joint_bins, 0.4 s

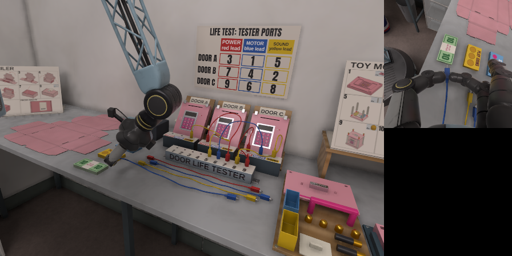R joints -65 59 -25 116 -94 -63 85, 317 487 62, -52 40 -76, 47 87 14, 5, tips 0 -17 157, 30 99 175, 0 12 159, -30 99 175. Torso joints 590. Base. Camera 375 -188 402, 27 90 -34, 96 -27 5

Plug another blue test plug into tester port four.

96 110 115 154 110 152 104 0 128 132 125 128 128 128 128 123 125 128 128 128 128 128 128 128
